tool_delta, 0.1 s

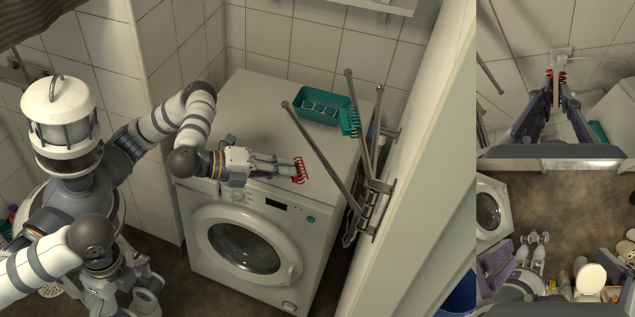R -235 794 366, 0 100 0, -42 0 -91, 120. L 99 717 635, 96 24 11, -25 96 8, 14. Camera 1071, -1 73 68, 100 1 0

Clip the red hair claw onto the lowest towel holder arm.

R500500500 L528461478520493497494
